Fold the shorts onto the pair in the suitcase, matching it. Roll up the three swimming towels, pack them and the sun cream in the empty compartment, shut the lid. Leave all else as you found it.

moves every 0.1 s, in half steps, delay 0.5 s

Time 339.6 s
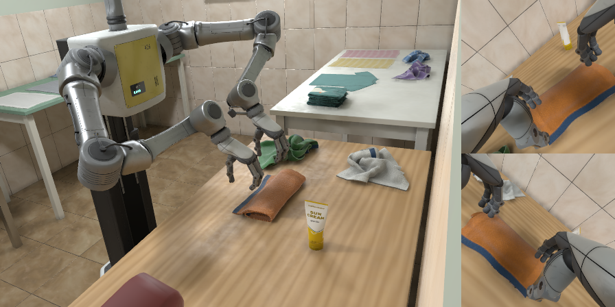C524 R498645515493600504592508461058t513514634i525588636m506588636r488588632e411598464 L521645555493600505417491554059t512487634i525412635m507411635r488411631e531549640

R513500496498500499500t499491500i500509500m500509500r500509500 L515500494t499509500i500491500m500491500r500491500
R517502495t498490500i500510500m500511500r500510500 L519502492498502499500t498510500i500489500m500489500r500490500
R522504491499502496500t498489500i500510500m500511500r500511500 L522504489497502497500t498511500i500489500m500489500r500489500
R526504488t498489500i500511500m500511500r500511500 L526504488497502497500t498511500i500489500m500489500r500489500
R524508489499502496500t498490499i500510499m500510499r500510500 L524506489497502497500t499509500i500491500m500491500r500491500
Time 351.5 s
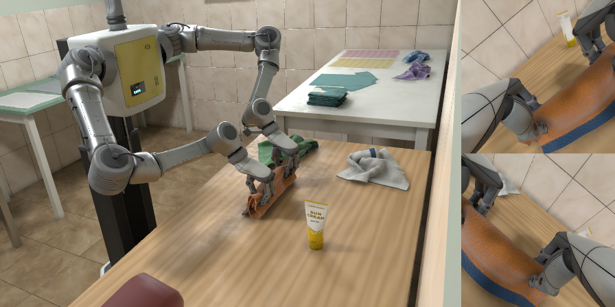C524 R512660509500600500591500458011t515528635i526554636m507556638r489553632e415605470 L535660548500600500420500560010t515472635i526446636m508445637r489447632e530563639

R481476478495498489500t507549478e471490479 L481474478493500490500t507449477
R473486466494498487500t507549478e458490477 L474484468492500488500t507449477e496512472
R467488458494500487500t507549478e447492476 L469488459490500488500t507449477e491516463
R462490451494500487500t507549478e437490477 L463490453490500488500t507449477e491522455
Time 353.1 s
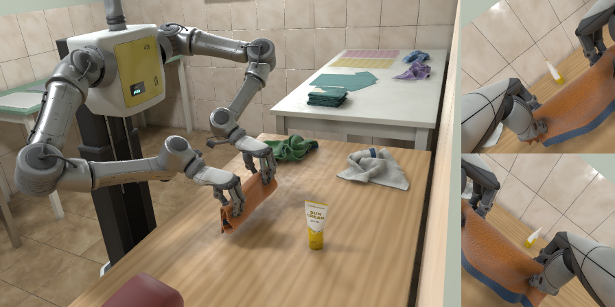C524 R492648478529595487586469461010t515530634i526556636m508557639r489554633e376594456 L514648516525595482423531556010t515471635i527445636m508444637r489446632e522570611

R464504450494500487500t506547478 L463504453493502490500t507450477e454528451
R464506448494500487500t506547478 L462506451491502490500t507450477e452524451
R464506448492500486500t506547478 L462508451490500488500t507450477e449524455
R462508451492500486500t506547478 L462508451490500488500t507450477
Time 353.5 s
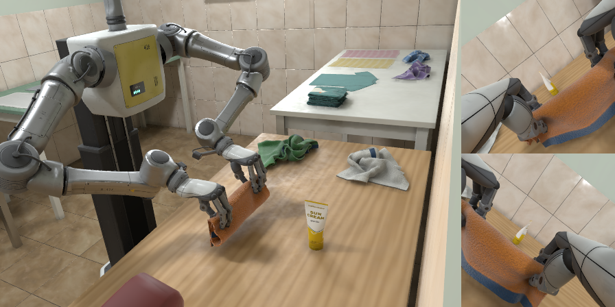C524 R484648465538591483583459462010t515530634i526556636m508557639r489554633e362592457 L506648504533591476426541554010t515470635i527444636m508444638r489446633e514575599

R462510451494500487500t506547478 L462508451490500488500t507450477e440550468
R468508455494500487500t506547478 L466510456491502490500t507450476e444560481
R472508462495500489500t506547478 L473508464493502492500t507450476e450554486
R479506473495500491500t506547478 L480506475494500493500t507450476e457542490
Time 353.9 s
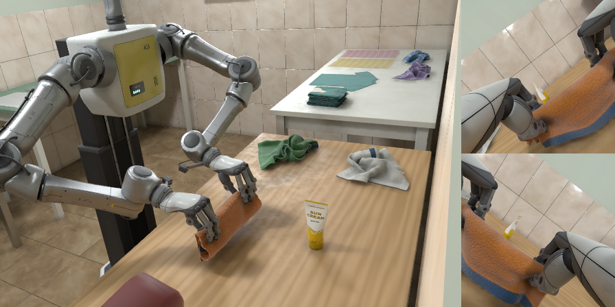C524 R476649453545587480579451464010t515530634i526556636m508558639r489554633e350592460 L498649493540587471430549552010t515470635i527444636m508444638r489446633e505581588

R486502479t506547478 L484504482494500495500t507450476e466530491
R490500488t506547478 L491502490t507450476e478518496
R496498499499500496500t506547478 Lt507450476
Rt506547478 Lt507450476
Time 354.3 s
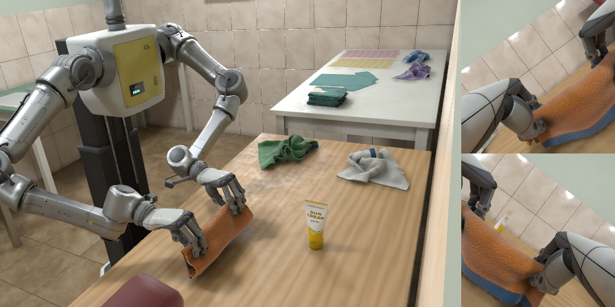C524 R469651442553582476574442466010t515531634i526556636m508558639r489554633e340600468 L491651481546582466434558548010t515470635i527444636m508444638r489446633e493590581

Rt506547478 Lt507450476
Rt506547478 L501498504499500498500t507450476
Rt506547478 Lt507450476
Rt506547478 Lt507450476
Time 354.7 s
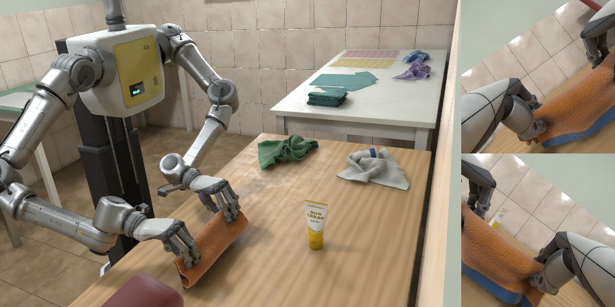C524 R465653437555580475573440467010t515531634i526556636m508558639r489554633e337609475 L487652476549579464436561547010t515470635i527444636m508444638r489446633e486597579

Rt506547478 Lt507450476
R501494504t506547478 Lt507450476
Rt506547478 Lt507450476
Rt506547478 Lt507450476
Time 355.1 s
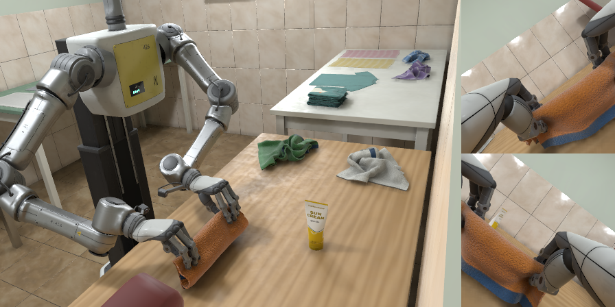C524 R465653437556579475572439467010t515531634i526556636m508558639r489554633e336611477 L487653476549579464436561547010t515470635i527444636m508444638r489446633e485597579

R495496506t506547478 L493498506498500499500t507450476
R490496509497500497500t506547478 L488498510497500497500t507450476e493518506
R483498513496500495500t506547478 L481500514496502495500t507450476e490526509
R475500516t506547478 L477502515t507450476e488526510
R472502519t506547478 L472504517500500500500t507450476e484530511
R470506519501500502500t506547478 L468510520503500503500t507450476e483536513
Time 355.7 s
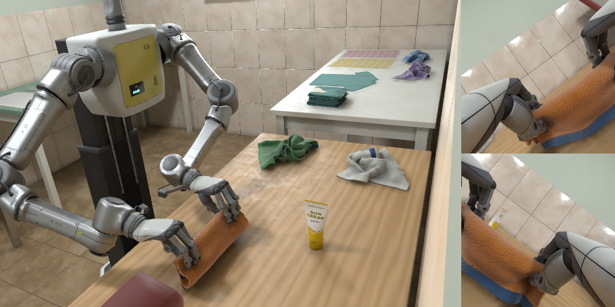C524 R465653437556579475572439467010t515531634i526556636m508558639r489555633e336611477 L487653476549579464436561546010t515470635i527444636m508444638r489446633e485597579

R470512519502500508500t506547478 L470514519504500507500t507450476
R476512518505498509500t506547478 L474514518505500509500t507450476
R482510518505498511500t506547478 L479512514507500510500t507450476
R483506513506500515500t506547478 L483508511510500512500t507450476
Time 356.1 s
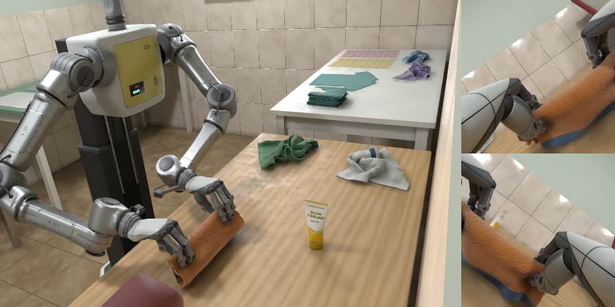C524 R460654439557578474571437468010t515531634i526557636m508558639r489555633e333615483 L483653478551578463437563546010t515470635i527444636m508444638r489445633e484601581

R486504510506500515500t506547478 L484506511510500514500t507450477e501494496
R486506510507500517500t506547478 L486506510510500514500t507450477e505488494
R488504510507500517500t506547478 L488504508510500514500t507450477e505490496
R490504507507498517500t507548478 L490502507510500514500t507449476
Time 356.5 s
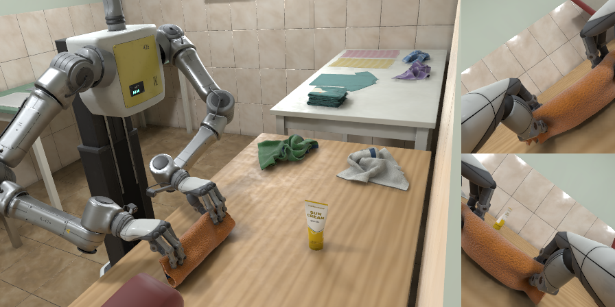C524 R454657443552582477575443466010t515531634i526556636m508558639r489554633e328609481 L477657482546582466434557549010t515470635i527444636m508444638r489446633e482607584

R489504505507498517500t507548478 L490502507510500514500t507449476
R491502505505500517500t507548478 L492504507511500516500t507449476
R493502506505500517500t507548478 L493504506511500516500t507449476e505490496
R493502506507500517500t507549477 L495502506510500514500t507449476e508482491
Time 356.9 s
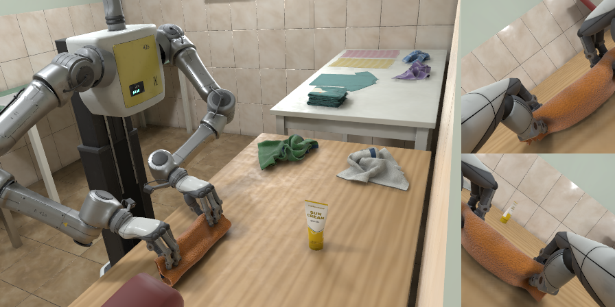C524 R451659445542589482581454463010t515530635i526556636m508557639r489554632e330593469 L473659484537589473428546553010t515471635i527445636m508444638r489446632e483606584

R495502504507500517500t507549477 L495502504510500514500t507449476e508480491
R494500502507500517500t507549477 L495502504511500516500t507449476e508480491
R494500502506500515500t507549477 L497500503508500512500t507449476e508478491
R495500504504498513500t507549477 L497500505507500510500t507449476
